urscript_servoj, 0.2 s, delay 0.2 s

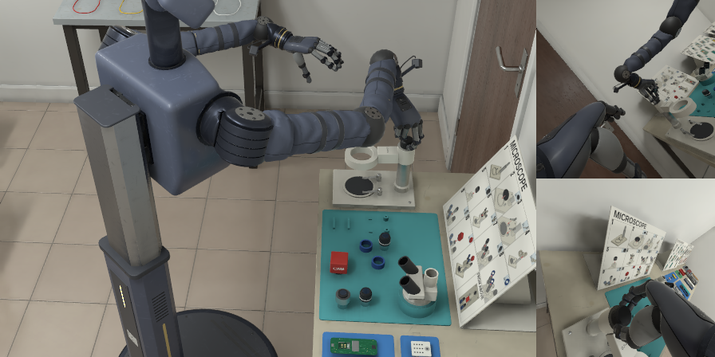R joints 70 13 -73 53 41 -114 132, 633 -218 969, 0 0 -100, -18 -98 0, 29, tips 16 25 124, 24 68 125, 6 69 125, -10 43 56, -22 42 51. L joints 49 36 -49 70 129 -52 -82, 630 108 1030, 22 -61 -76, -20 74 -65, 96, tips 15 12 123, 21 -106 124, 4 -106 125, -13 -107 122, -28 -104 102. Torso joints 793. Base. Camera -678 -1184 2255, 48 57 -66, 75 -66 -3
servoj([1.2211, 0.2326, -1.2817, 0.9180, 0.7116, -1.9847, 2.3054]) # right
rq_move(179) # right
set_thumb([0.016, 0.025, 0.124]) # right
set_index([0.024, 0.068, 0.125]) # right
set_middle([0.006, 0.069, 0.125]) # right
set_ring([-0.010, 0.043, 0.056]) # right
set_little([-0.022, 0.042, 0.051]) # right
servoj([0.8503, 0.6308, -0.8514, 1.2215, 2.2463, -0.9091, -1.4299]) # left
rq_move(0) # left
set_thumb([0.015, 0.012, 0.123]) # left
set_index([0.021, -0.106, 0.124]) # left
set_middle([0.004, -0.106, 0.125]) # left
set_ring([-0.013, -0.107, 0.122]) # left
set_little([-0.028, -0.104, 0.102]) # left
set_torso([0.793])
set_base([0.000, 0.000, 0.0000])

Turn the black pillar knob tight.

servoj([1.2141, 0.3441, -1.3434, 1.1449, 0.6875, -1.9000, 2.1344]) # right
rq_move(161) # right
set_thumb([0.016, 0.021, 0.124]) # right
set_index([0.024, 0.072, 0.125]) # right
set_middle([0.006, 0.072, 0.125]) # right
set_ring([-0.011, 0.043, 0.056]) # right
set_little([-0.021, 0.041, 0.051]) # right
servoj([0.8498, 0.6301, -0.8522, 1.2220, 2.2451, -0.9076, -1.4299]) # left
set_base([0.000, 0.000, 0.0004])
